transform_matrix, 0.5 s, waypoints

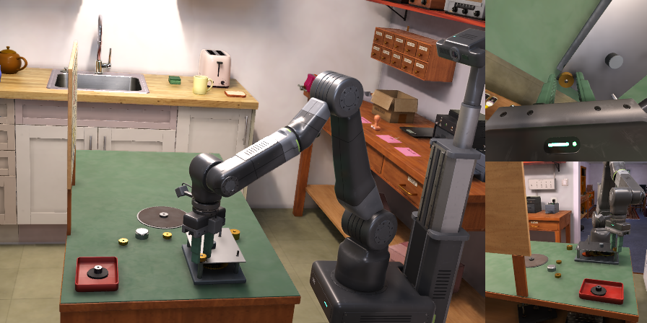R 550 145 79, 0 0 -100, -72 -70 0, 33. Base. Camera 733 1509 798, -18 -93 -32, -98 15 10
matrix: 0.699 -0.715 -0.002 0.550 -0.715 -0.699 -0.002 0.145 0.000 0.003 -1.000 0.079; gripper: 0.033
base: 0.000 0.000 0.000

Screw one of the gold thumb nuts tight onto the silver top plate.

matrix: 0.956 0.293 -0.002 0.550 0.293 -0.956 -0.004 0.144 -0.003 0.003 -1.000 0.079
